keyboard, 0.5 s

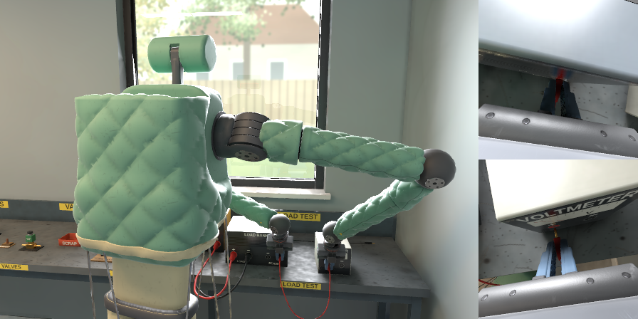R 383 707 1499, 5 89 45, 99 0 -11, 10. L 184 707 1592, 7 89 45, 99 0 -15, 10. Base. Camera 762, 0 16 99, 100 0 0

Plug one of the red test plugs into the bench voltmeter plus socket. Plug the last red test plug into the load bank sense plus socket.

R> r1 s1 x10 L> d1 w1 z14
